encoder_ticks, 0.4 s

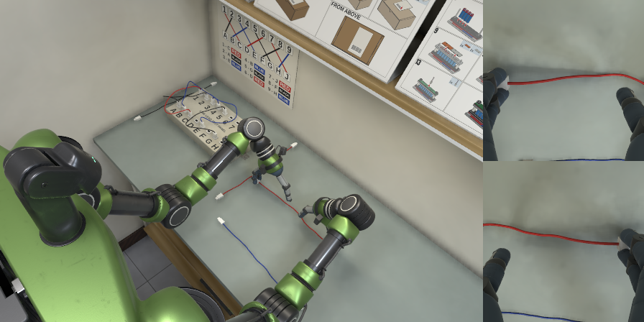R joints -5 34 76 49 -100 109, 659 -64 45, 0 14 -99, 0 -99 -14, 123, tips 0 -71 146, 12 70 146, -12 70 146. L joints 3 34 77 49 -101 107, 668 148 44, 1 -14 -99, 10 -98 14, 123, tips 0 70 145, 12 -70 146, -12 -70 146. Torso joints 519. Base. Camera 5 -455 1218, 43 49 -76, 75 -66 0
1986,2440,2913,2600,915,3283,123,0,-71,146,12,70,146,-12,70,146,2080,2434,2921,2610,896,3271,123,0,70,145,12,-70,146,-12,-70,146,519,0,0,2048

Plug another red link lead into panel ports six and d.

1981,2452,2933,2604,898,3310,123,0,-70,146,12,69,147,-12,70,146,2075,2445,2943,2614,878,3300,123,0,70,145,12,-69,146,-12,-70,147,519,0,0,2048
